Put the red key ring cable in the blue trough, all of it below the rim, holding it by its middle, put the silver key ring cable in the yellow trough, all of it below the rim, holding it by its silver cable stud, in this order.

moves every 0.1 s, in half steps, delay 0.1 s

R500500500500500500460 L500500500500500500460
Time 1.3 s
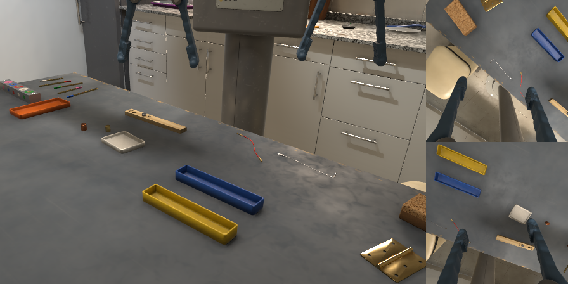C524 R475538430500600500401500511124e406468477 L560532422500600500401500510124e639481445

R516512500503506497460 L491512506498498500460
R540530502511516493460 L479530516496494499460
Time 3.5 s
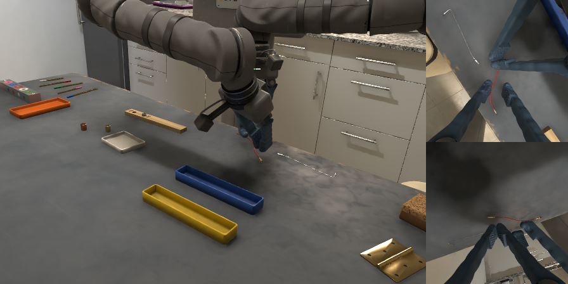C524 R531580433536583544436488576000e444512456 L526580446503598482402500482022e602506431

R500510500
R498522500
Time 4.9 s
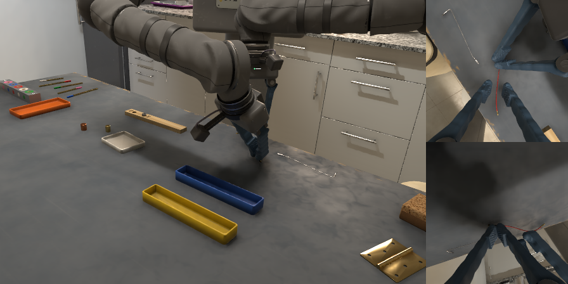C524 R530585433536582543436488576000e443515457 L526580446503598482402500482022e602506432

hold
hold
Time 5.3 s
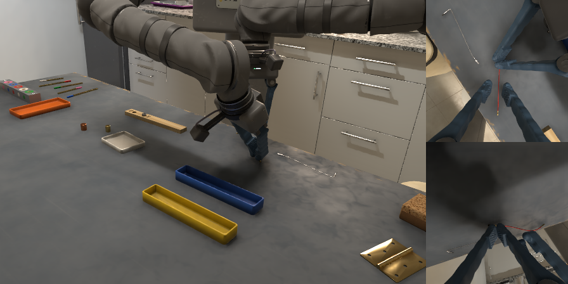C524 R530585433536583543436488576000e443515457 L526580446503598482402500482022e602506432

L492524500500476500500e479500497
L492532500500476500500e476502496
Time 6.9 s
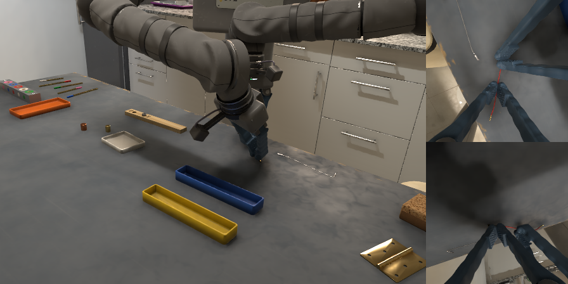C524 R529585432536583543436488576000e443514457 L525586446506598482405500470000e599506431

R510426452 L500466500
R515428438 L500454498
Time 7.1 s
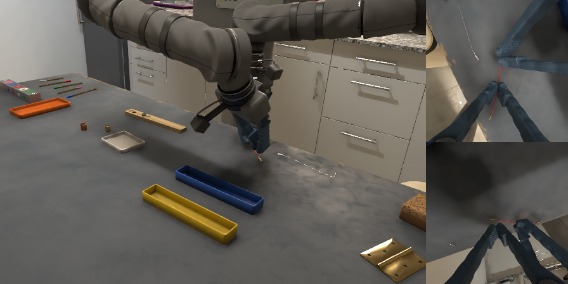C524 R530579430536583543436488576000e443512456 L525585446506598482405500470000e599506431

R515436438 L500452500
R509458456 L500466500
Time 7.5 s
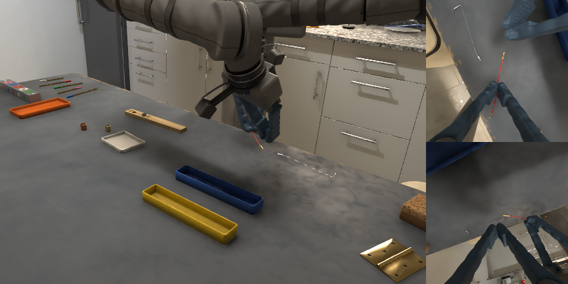C524 R532569421536583543436488576000e451504452 L525578446506598482405500470000e599501430

hold
R502500500
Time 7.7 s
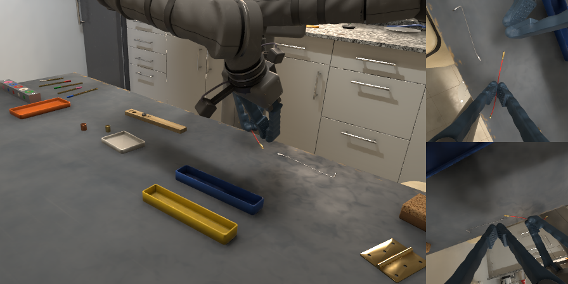C524 R532569420536583543436488576000e452503452 L525577446506598482405500470000e599501430

hold
R482498511496502499500 L495496487502496500500
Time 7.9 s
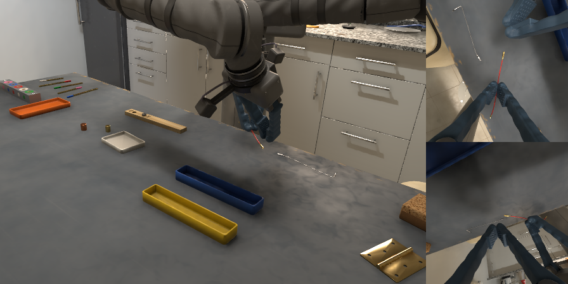C524 R532569420536583543436488576000e452503452 L525577446506598482405500470000e599501430

R446494530487504499500 L486486462504488499500
R411490548479506499500 L474478432506478499500
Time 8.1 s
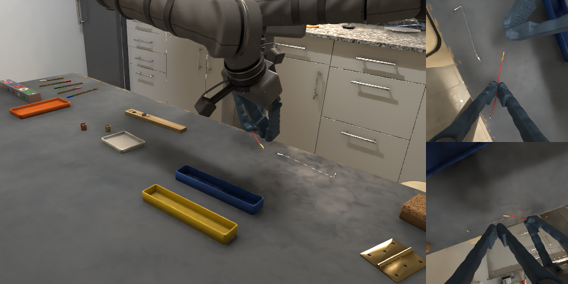C524 R531569421536583542436489576000e451503452 L524577445506598483405500468000e599500430

R395488558475506498500e340502562 L465476410507470496500
R500500500500500500500 L500500500500500500500
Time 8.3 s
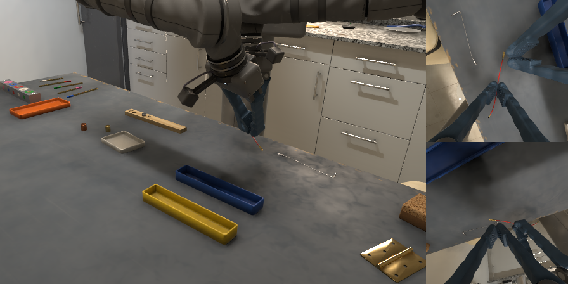C524 R523568425537586535438495578000e439503455 L522575439508599485408502462000e598499430

hold
hold
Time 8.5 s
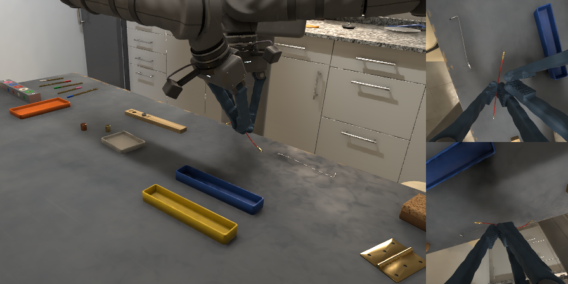C524 R521568426538586534438496578000e430503459 L521575438509599486408503461000e596498429

hold
hold
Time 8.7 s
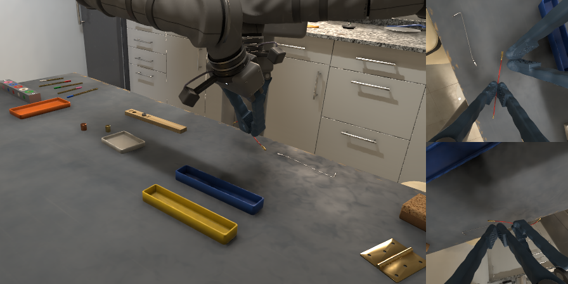C524 R525568424537585537437493577000e439504456 L523576441507599484407501464000e598499430

R504500499
hold
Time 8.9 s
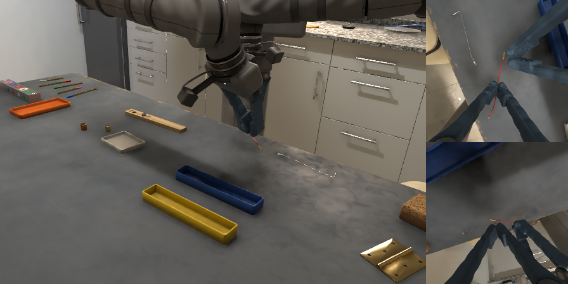C524 R525568424537585537437493578000e439504456 L523576441507599484407501464000e598499430

hold
hold
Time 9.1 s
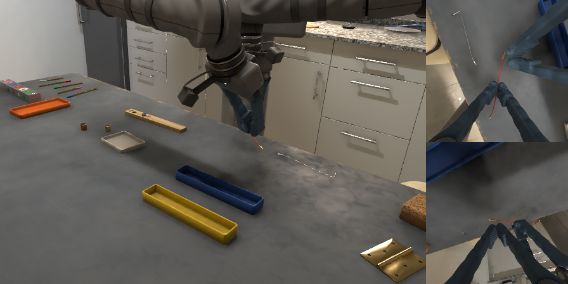C524 R525568424537585537437493578000e439504455 L523576441507599484407501464000e598499430

hold
hold
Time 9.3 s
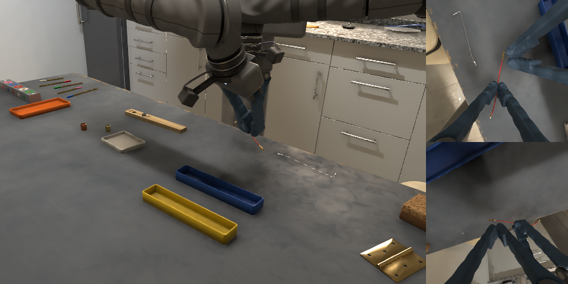C524 R525568424537585537437493578000e439504455 L523576441507599485407501464000e598499430

hold
hold
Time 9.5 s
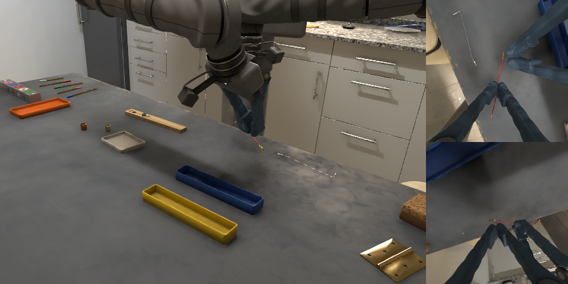C524 R525568424537585537437493578000e439504455 L523576441507599485407501464000e598499430

R473494501497500497500
R442486500496502493500
R408478503494504491500
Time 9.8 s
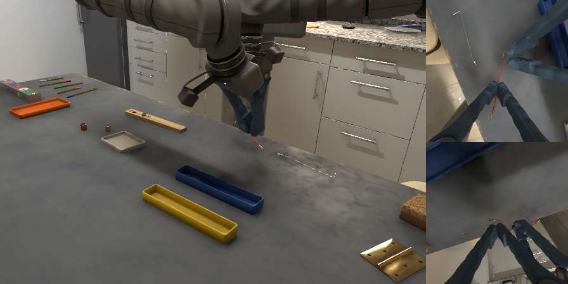C524 R524568424537585537437494577000e438504456 L523576441507599485407501464000e598499430

R390474506491504490500
R379474512489504488500
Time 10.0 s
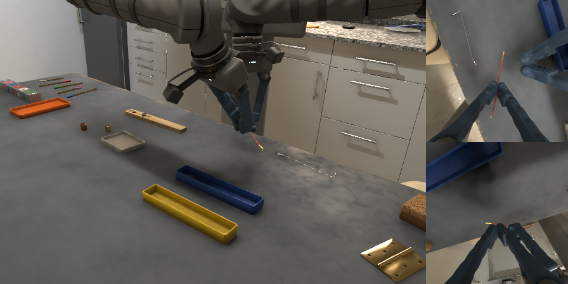C524 R517566424540585535438497578000e431503459 L523576441507599485407501464000e598499430

R377476519485504489500 L499498496500498500500
R378480531481506490500 L492494475499490502500
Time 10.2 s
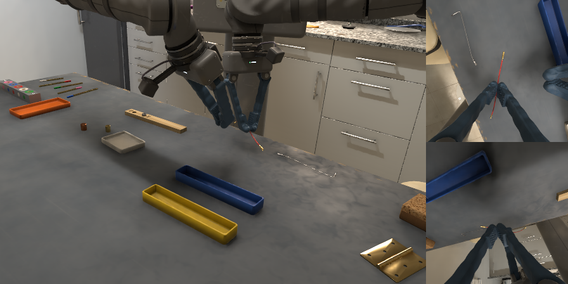C524 R507564425543585532439502579000e421502464 L523576441507599485407501464000e598499430

R381482543478506493500 L481488451497480503500
R386484556474508496500 L473486426495472505500e489504499
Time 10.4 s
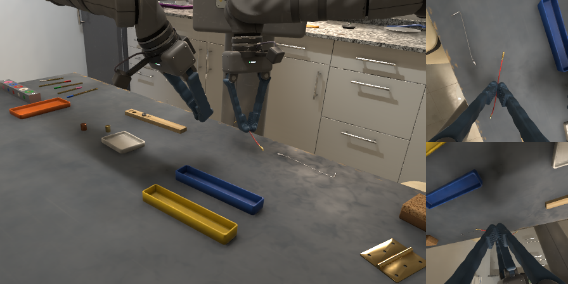C524 R497562427546585526440508580000e410502471 L522575440507599484407501463000e598499430

R391486565471508499500 L465486412496466507500
R400492577465508501500 L465490404494462508500
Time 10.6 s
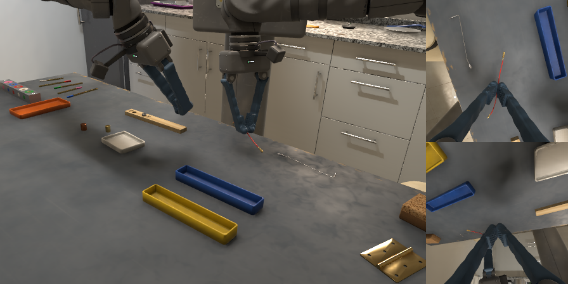C524 R486561431548586518443515580000e399501482 L520574434507598484410499456000e597498430

R405494582464508503500 L464494400494462508500
R409496589462508504500 L462498400492462508500
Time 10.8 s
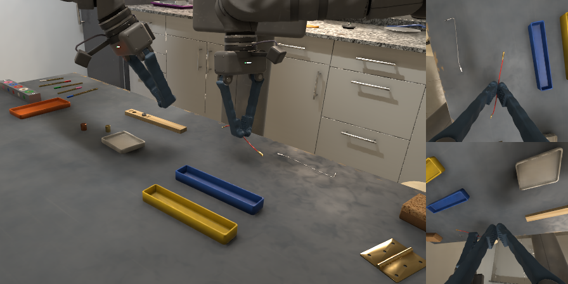C524 R478560437548587508445523580000e390500494 L517573426506598484416497446000e596499430

R412496591462510504500 L462504400492462510500
R412498593460510504500 L463510402492460510500e466524503
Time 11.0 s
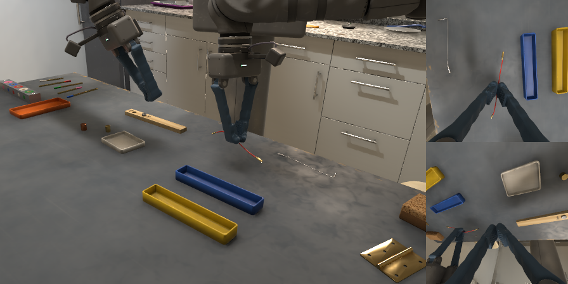C524 R470559445547588497446532578000e383499509 L514573417506598483423494437000e593499429

R414498592460510504500 L463518404492462510500
R421496586462508504500 L470524417494468508500
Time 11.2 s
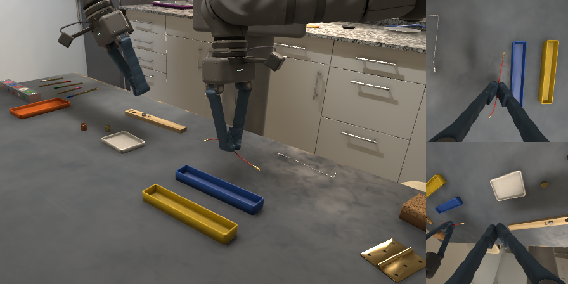C524 R462559453546587485449541576000e378496526 L511573409506598482431491428000e590501429

R431496578468508502500 L477526434494474508500
R454496553478506502500 L486520460
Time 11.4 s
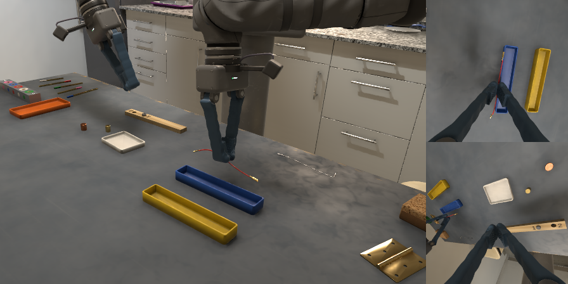C524 R455559460545585473450549571000e376492545 L508575401505598481439488422000e586503430

R476498527
hold
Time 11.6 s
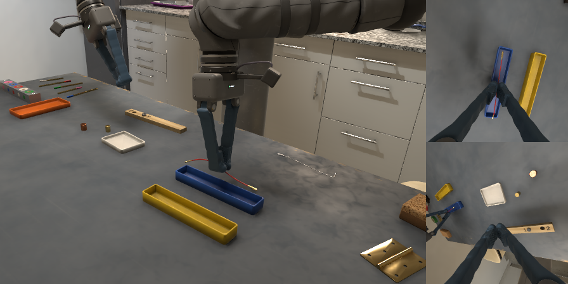C524 R450559466543583465451555568000e378488558 L507577397505598480444486418000e584505430

hold
hold
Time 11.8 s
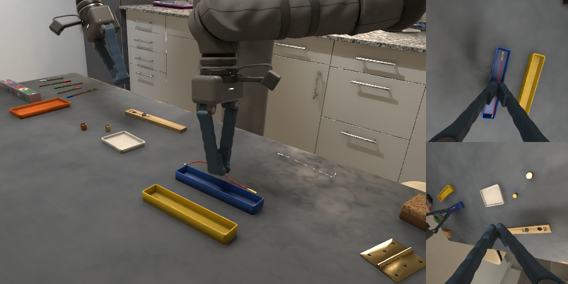C524 R449558467543582463452556567000e378487561 L506578396504598480445485418000e584505430

hold
hold
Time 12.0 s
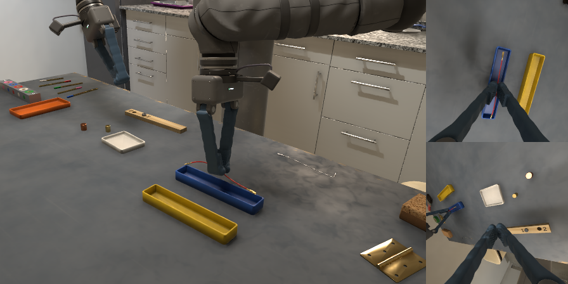C524 R449559467543582463452556568000e378487561 L506578396504598479445485418000e584505430

hold
hold
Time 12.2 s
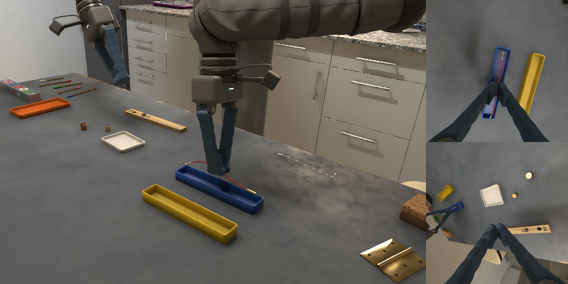C524 R449559467543582463452556568000e378487561 L506578396504598479445485418000e584505430

hold
L500514500500502500500
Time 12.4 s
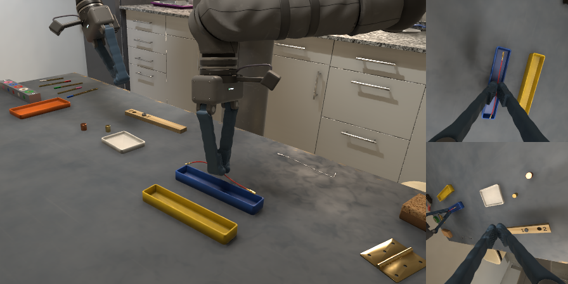C524 R449559467543582463452556568000e378487561 L506578396504598479445485418000e584505430

L500526500500504500513
L500526500
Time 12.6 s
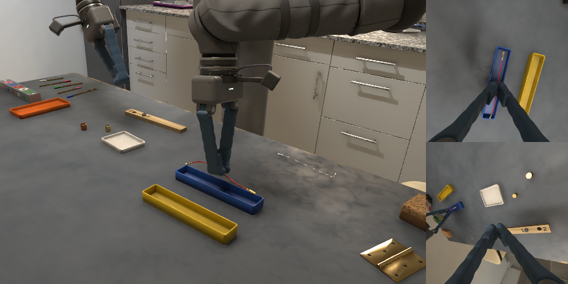C524 R449559467543582463452556568000e378487561 L506578396504598479445485418000e584506430

hold
hold
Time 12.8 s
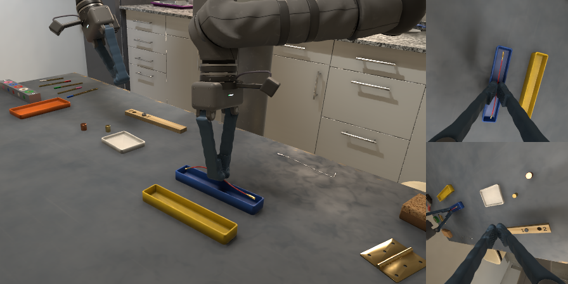C524 R449559467543582463452555568000e378487561 L506581396504598479443485419000e584507430

hold
hold
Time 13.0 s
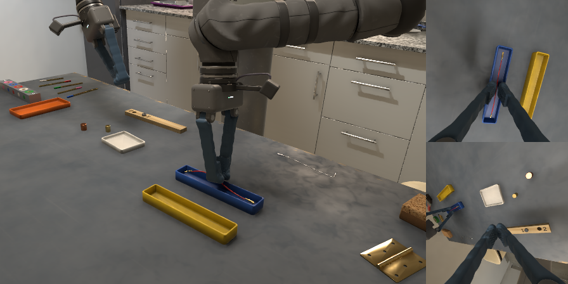C524 R449559467543582463452556568000e378487561 L506581396504598479443485419013e584507431

hold
hold
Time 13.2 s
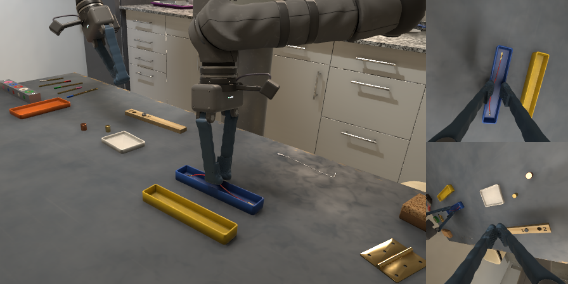C524 R449559467543582463452556568000e378487561 L506581396504598479443485419013e584508431

L500498500
L500486500
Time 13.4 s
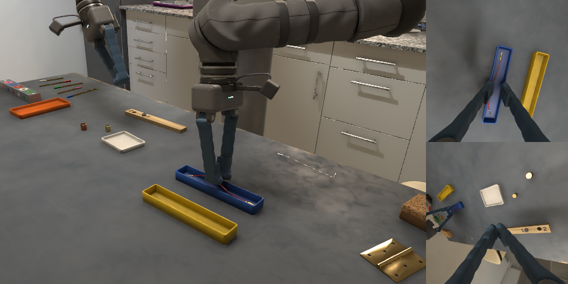C524 R449559467543582463452556568000e378487561 L506581396504598479443485419013e584508431

L500470500
L500452500
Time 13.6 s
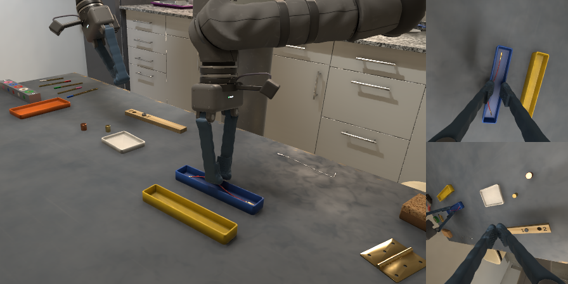C524 R449559467543582463452556568000e378487561 L506581396504598479443485419013e584507430

L500442500
L500438500
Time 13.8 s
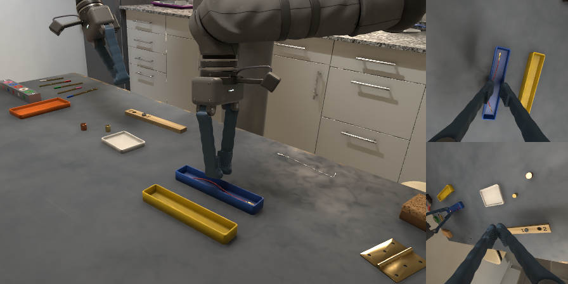C524 R449559467543582463452556568000e378487561 L506577396504598479443485419013e584505430

L500438500e501468496
L500456500
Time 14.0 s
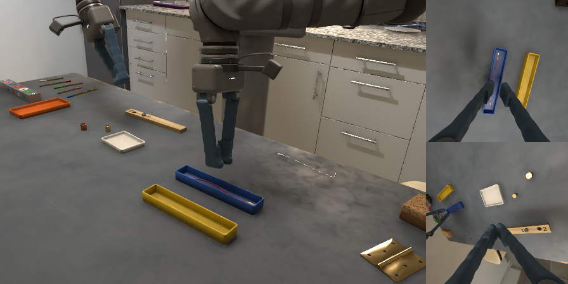C524 R449559467543582463452556568000e378487561 L506572396504598479443485419013e585501429

hold
hold
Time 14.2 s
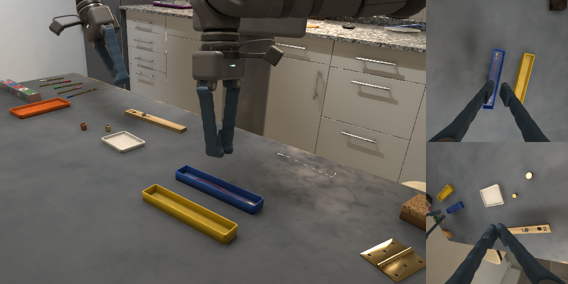C524 R449559467543582463452556568000e378487561 L506567396504598479443485419013e585499429

hold
hold
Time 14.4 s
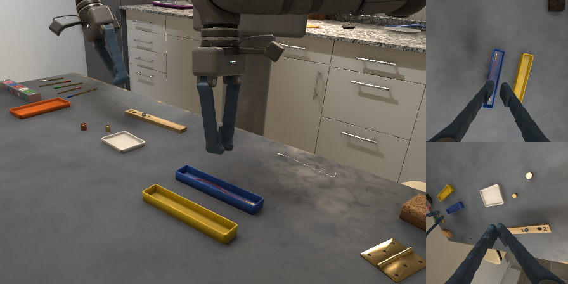C524 R449559467543582463452556568000e378487561 L506566396504598479443485419013e585499429

R527506477 L518504508502500500509
R556514453 L539508515504500501500
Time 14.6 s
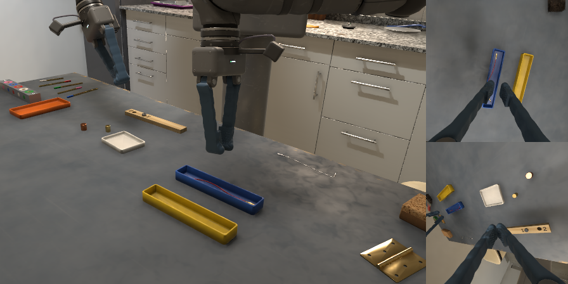C524 R449559467543582463452556568000e378487561 L506566396504598479443485419013e585499429

R586520433 L562510523506498500500
R599522429 L573512529507498502500
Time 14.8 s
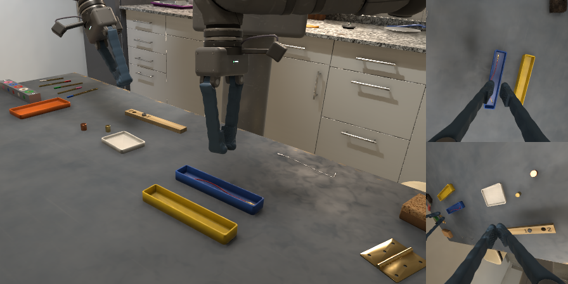C524 R452559464543582463452556568000e377489555 L509567397504598480443486419013e587499429

R607522435e507554343 L578510532509498502500
R613522442 L583512532509498502500
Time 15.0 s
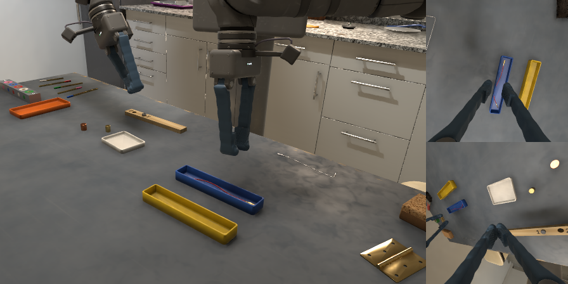C524 R461561458543582464451555568000e376494542 L515568400504598482444487418022e594500429

R617522449 L585510532509498502500
R619522457 L585508532508498500500
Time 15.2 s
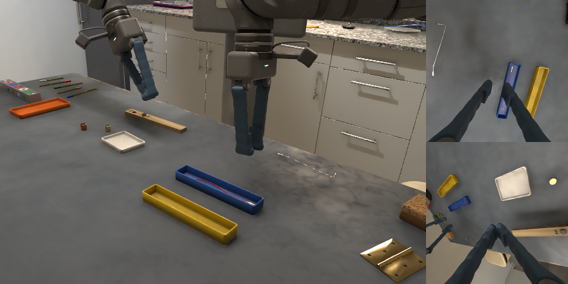C524 R470564452543583464451555568000e378499528 L522569402503599484444488418022e601500430

R623522466 L585506532508498500500
R625520472 L583506532508498500500e581508527
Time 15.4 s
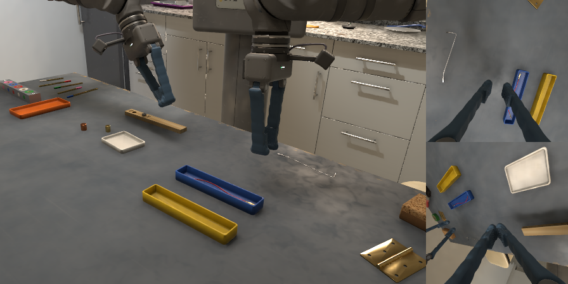C524 R480565449543583464451555568000e381504516 L529569405502599486445490417022e609501432

R626520476 L583506532509498502500
R627522480 L585508532509498502500
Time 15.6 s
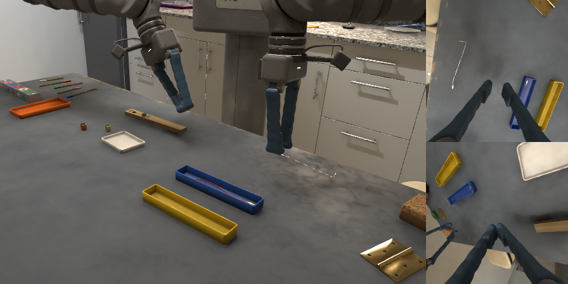C524 R491567446543583464451555568000e387508504 L536570408502599488445491417022e616501434

R627524480 L585510532511498501500
R625524478 L583514532510498499500
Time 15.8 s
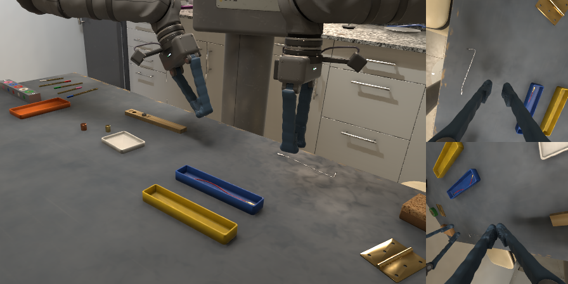C524 R502569444543583464451555568000e394513493 L543570411501600490446493416022e623502437

R624526476 L583516532508498500500
R624528476 L581520533508498500500
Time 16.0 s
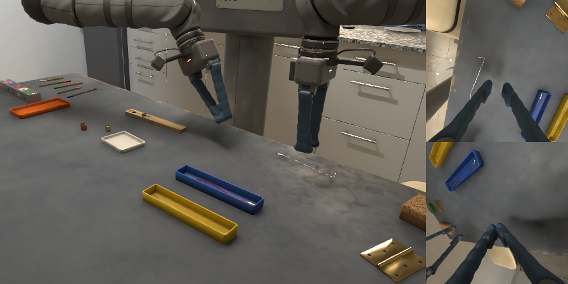C524 R513571442543583464451555568000e403517483 L550571413501600493446495416022e630502440

R624532474 L578526532508496500500
R619536472 L573530529508496500500
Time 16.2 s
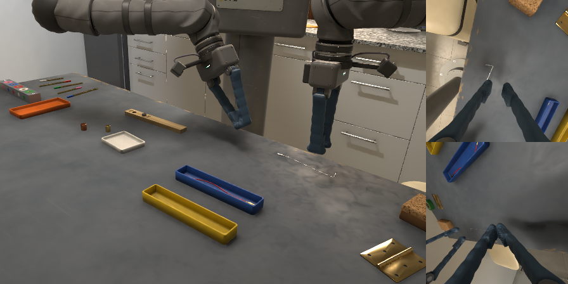C524 R523574440543583464451555568000e412521476 L557573416501600495447497415022e636502444

R602534472 L560530524506498500500
R583530477 L546524517
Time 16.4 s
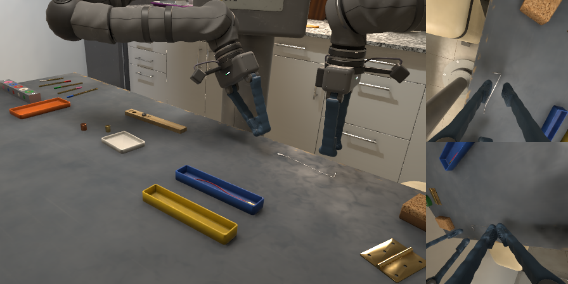C524 R534577438543583464451555568000e422524470 L564576419501600498448499415022e641503448

R550520485 L525514510502500501500
R523510492
